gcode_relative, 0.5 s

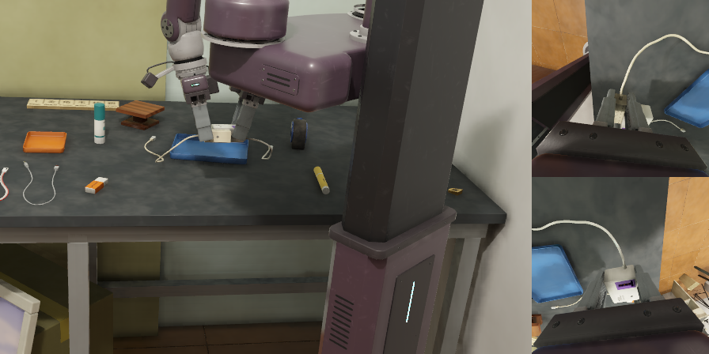R 291 -59 122, 4 31 -95, -76 62 17, 50. L 308 21 128, -28 -9 -95, 77 -62 -17, 21. Base. Camera -712 1005 630, 60 -70 -38, -73 -68 9

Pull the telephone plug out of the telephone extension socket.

T1 G91 G1 X0.0 Y0.0 Z0.0 A0.0 B0.0 C0.0 S39.6
T2 G91 G1 X-6.8 Y4.3 Z1.5 A0.0 B0.0 C0.0 S0.0
